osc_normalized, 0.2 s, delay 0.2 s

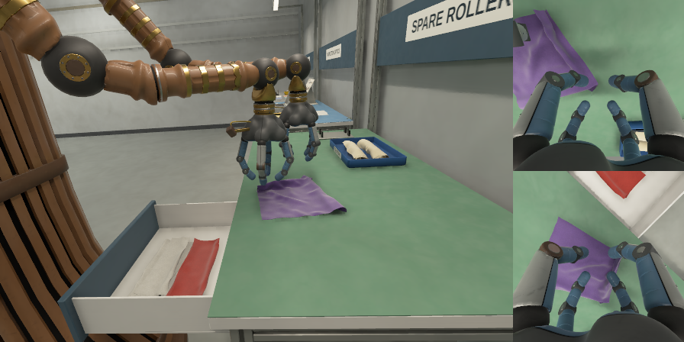R 617 127 902, -4 -3 -100, 10 99 -3, 57, tips 0 -39 179, 38 0 178, 0 38 178, -38 0 179. L 732 285 913, 0 0 -100, -67 74 0, 59, tips 0 39 179, 39 0 179, 0 -39 179, -39 0 179. Base. Camera 660 -610 1186, -9 93 -34, 100 7 -7

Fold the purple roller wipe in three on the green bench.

[0.045, -0.091, 0.016, 0.001, -0.012, 0.138, 0.36, 0.000, -0.006, 0.000, 0.012, 0.000, 0.000, 0.000, 0.000, 0.000, -0.011, 0.000, 0.000, -0.019, 0.001, 0.000, 0.000, -0.001, 0.189, 0.36, 0.000, 0.009, 0.000, 0.000, 0.000, 0.000, 0.000, 0.000, 0.000, -0.009, 0.000, 0.000, 0.000, 0.000, 0.000]
